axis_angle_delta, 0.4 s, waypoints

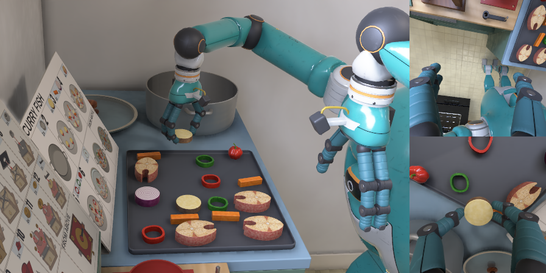R 486 -309 86, 0 -1 -100, 89 46 -1, 48, tips 0 -32 145, 12 32 146, -12 33 147. L 376 244 264, 0 0 -100, 0 -100 0, 126, tips 0 75 145, 12 -74 147, -12 -74 147. Base. Camera 776 783 651, -27 -85 -45, -96 26 8

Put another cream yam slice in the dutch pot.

right position: -4.1 -8.7 5.0; rotation: 0.00 0.02 -1.00 16.4; gripper: 3.3; thumb: 0.0 0.3 0.0; index: 0.0 -0.2 -0.1; middle: 0.0 -0.4 -0.1
left position: 0.0 0.0 0.0
base: 0.0 0.0 0.0
